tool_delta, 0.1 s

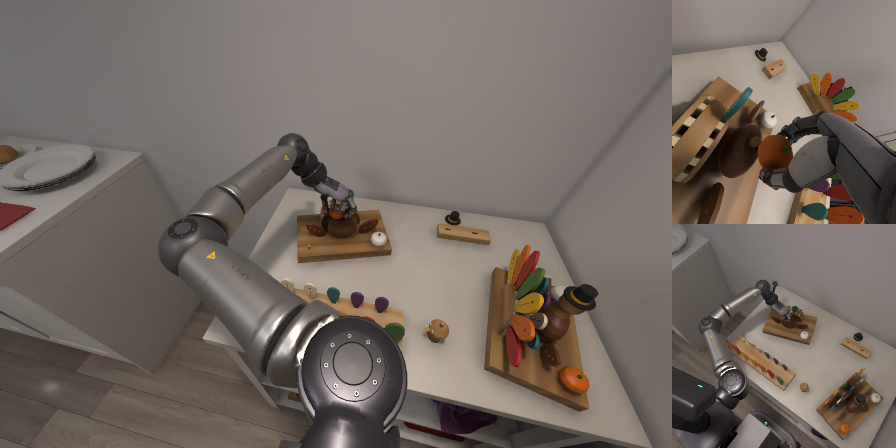R 4 467 513, 0 100 1, 98 0 -21, 37, tips 12 14 104, 20 65 105, 5 63 105, -9 35 47. Base. Head -78 45. Camera 1458, 0 71 71, 100 0 0

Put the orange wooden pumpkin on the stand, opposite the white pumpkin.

R466453534500499516485t501515497i499491499m500493498r500500500 B500500500
